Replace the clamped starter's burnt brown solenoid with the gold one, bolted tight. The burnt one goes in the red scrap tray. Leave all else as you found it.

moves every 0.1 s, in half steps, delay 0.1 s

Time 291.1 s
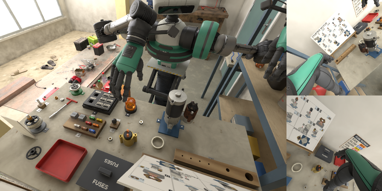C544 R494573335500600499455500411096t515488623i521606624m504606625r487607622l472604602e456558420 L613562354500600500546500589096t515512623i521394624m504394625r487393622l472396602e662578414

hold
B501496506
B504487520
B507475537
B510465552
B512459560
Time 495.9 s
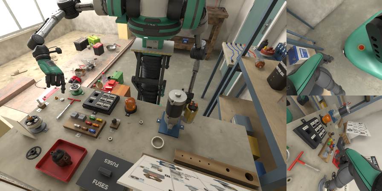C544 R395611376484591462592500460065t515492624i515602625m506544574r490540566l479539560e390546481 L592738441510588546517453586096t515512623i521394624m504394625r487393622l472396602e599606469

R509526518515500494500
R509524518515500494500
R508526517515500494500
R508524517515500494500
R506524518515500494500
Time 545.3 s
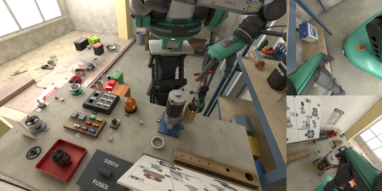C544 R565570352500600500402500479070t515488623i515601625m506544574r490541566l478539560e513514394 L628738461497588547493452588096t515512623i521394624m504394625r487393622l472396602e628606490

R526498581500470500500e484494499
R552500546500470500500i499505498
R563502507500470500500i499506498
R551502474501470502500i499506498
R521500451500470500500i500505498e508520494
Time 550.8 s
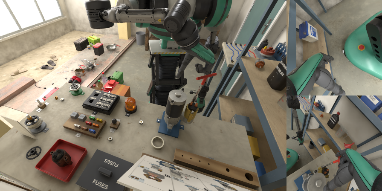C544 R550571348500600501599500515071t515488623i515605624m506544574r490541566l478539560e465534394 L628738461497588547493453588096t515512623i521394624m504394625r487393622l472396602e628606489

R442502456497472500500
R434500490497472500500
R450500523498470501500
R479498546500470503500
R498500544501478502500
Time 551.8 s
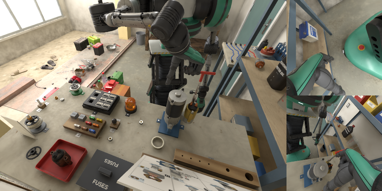C544 R535568346500600500587500549070t515488623i515603625m506544574r490541566l478539560e464533394 L628738461497588547493453588096t515512623i521394624m504394625r487393622l472396602e628606489

R559474515i500503499
R573488520
R558498517
R527500509
hold
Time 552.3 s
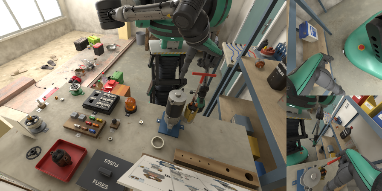C544 R549564350499600500587501549072t515488623i515606624m506544574r490541566l478539560e471532392 L628738461497588547493453588096t515512623i521394624m504394625r487393622l472396602e628606490

R497500500
hold
hold
hold
R532500509
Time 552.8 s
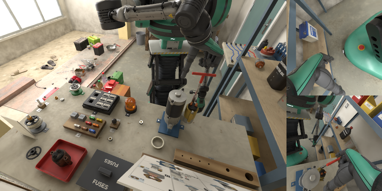C544 R549564350500600500587501549072t515488623i515606624m506544574r490541566l478539560e471532392 L628738461497588547493453588096t515512623i521394624m504394625r487393622l472396602e628606490

R558502517e531492491
R545502513
R518498504
hold
hold
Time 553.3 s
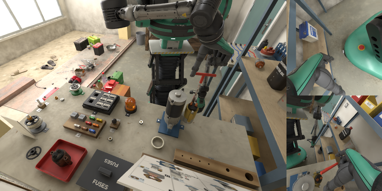C544 R557564352499600499587501549072t515488623i515606624m506544574r490541566l478539560e476531390 L628738461497588547493453588096t515512623i521394624m504394625r487393622l472396602e628605489

hold
hold
hold
hold
R504498502502502499500t500506502i499498501
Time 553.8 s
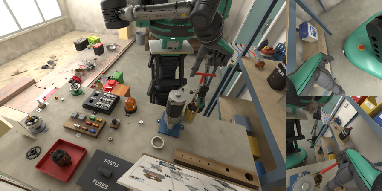C544 R557564352500600499587501549072t515488623i515606624m506544574r490541566l478539560e476531391 L628738461497588547493453588096t515512623i521394624m504394625r487393622l472396602e628605489

R507498502502504499500t500512501i499493501
R507508502t500515501i500489502
R503518500i500487501
R500526500t500509499i500487500
R498524501t500505500i500489500
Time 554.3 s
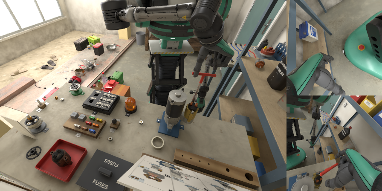C544 R558567353500600500588500547049t515504625i515592626m506544574r490541566l478539560e476533390 L628738461497588547493453588096t515512623i521394624m504394625r487393622l472396602e628605489

R498516501t500506500i500496500
Rt500503500
Rt501512499i501490499m500500499r500500498l501501499
Rt500501500i500498500m500499500r500499500l501500500
Rt501509499i501491499r500500499l500500499
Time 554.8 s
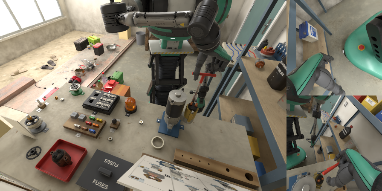C544 R558570353500600500588500547032t515515624i515580625m506544574r490541566l479539559e475534390 L628738461497588547493453588096t515512623i521394624m504394625r487393622l472396602e628605489

Rt500496500i500503500m500500501r500500501l500500501
hold
hold
hold
hold
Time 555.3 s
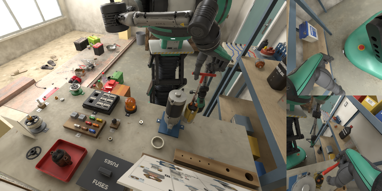C544 R558570353500600500588500547036t515512624i515582625m506544574r490541566l479539560e475534390 L628738461497588547493453588096t515512623i521394624m504394625r487393622l472396602e628605489

R500498500500526500500l500500499
R500498500500552500500e452488516
R497498500500560500500
R498498501500560500500
R501498502499560498500
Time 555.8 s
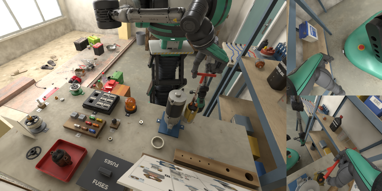C544 R558570353499600500600501508037t515511624i515582625m506544575r490541566l478539559e466531394 L628738461497588547493453588096t515512623i521394624m504394625r487393622l472396602e628606490

R500498500499562498500e466468521
R500498500502562499500
R501498502502560499500
R501498502500560497500i499500500
R501498502500562497500t501500501
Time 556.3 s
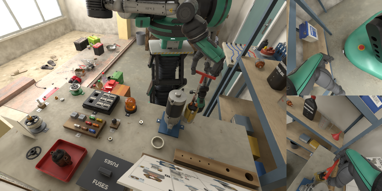C544 R558570353500600500588500453037t514511624i516582625m506544575r490541566l478539559e460523399 L628738461497588547493453588096t515512623i521394624m504394625r487393622l472396602e628606490

R500498500502562499500
R503498500500562500500t502501501e518458504
R503500500500562500500i498501500
R501500502502562499500i499499500
R500500500502564499500t503507500i500493500m500500498r500500498
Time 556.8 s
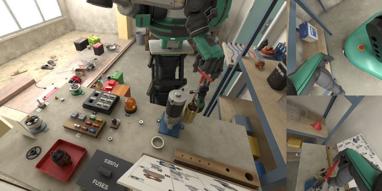C544 R558570353500600500549500413038t512510625i515582625m506544575r490541566l478539559e464514399 L628738461497588547493453588096t515512623i521394624m504394625r487393622l472396602e628606490

R500500500500564500500t503514499i501486499m500500497r500500497l501500497
R502500499500564500500t504519497i501481497m500500497e551472491
R502500499502562499500t505515498i500487498m500500497r500500497
R501498502502562499500t505507499i499496499m500500497r500500497l501500498
R500498503501564502500t506501500i498501500m500500497l501500498
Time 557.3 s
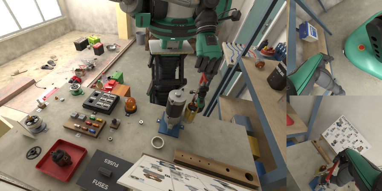C544 R558570352500600500494500400025t508519623i517573625m506544570r490540562l479539556e476509397 L628738461497588547493453588096t515512623i521394624m504394625r487393622l472396602e628606490

R500498500501564502500t507499501i498502500m500500497r500500497l500500498e562486493
R500498500500564500500t507498501i498503500m500500497l500501498
R500500503500564500500t508497501i498504500r500501498l500501499
R500500503502564499500t508497501m500500501r500501500l500501501
R498500501502566499500t509496501i498504500m500500503r500501502l500500502e558502497
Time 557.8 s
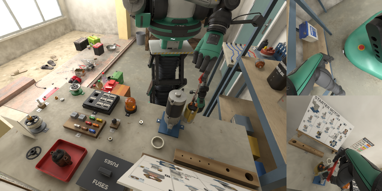C544 R558570352500600500441500419027t506518623i518576625m506544567r490541559l479540554e491508395 L628738461497588547493453588096t515512623i521394624m504394625r487393622l472396602e628606490

R498500501500562500500t509495501i497504500r500500503
R500500503501548502500i497505500m500500503l500499502
R500500503501534502500r500500502
R498500501500526500500m500500502l500500502
R497500502502524499500t510495501r500500502
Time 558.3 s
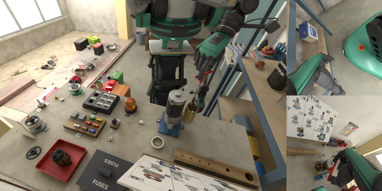C544 R558570352499600500416499446028t504517623i519576625m506544571r490541563l478539557e501509394 L628738461497588547493453588096t515512623i521394624m504394625r487393622l472396602e628606490

R497500502502524499500m500500501
R500500503500524500500i496505500m500500501
R500500503500524500500e521496504
R500500503500526500500m500500501l501499501
R498500504500526500500e520492507
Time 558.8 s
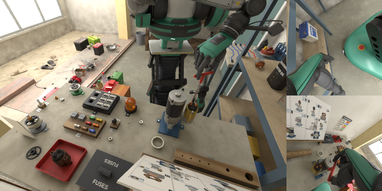C544 R558570352499600500407499463028t504517623i519577625m506544572r490541564l479540558e505510394 L628738461497588547493453588096t515512623i521394624m504394625r487393622l472396602e628606489

R498502504502524499500
R500500503502524499500
R498500504500526500500
R498502504500526500500e510524493
R498502504500526500500
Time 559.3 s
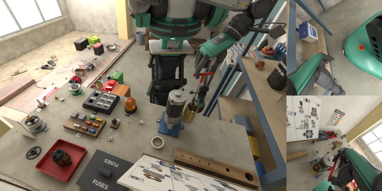C544 R558570352499600500402499481029t503517623i519577625m506544573r490541564l479539559e509511394 L628738461497588547493453588096t515512623i521394624m504394625r487393622l472396602e628606489

R500500503502526499500
R500500503502526499500e517504502
R498502504500526500500
R499500506499524498500e516494505
R501500504499518498500
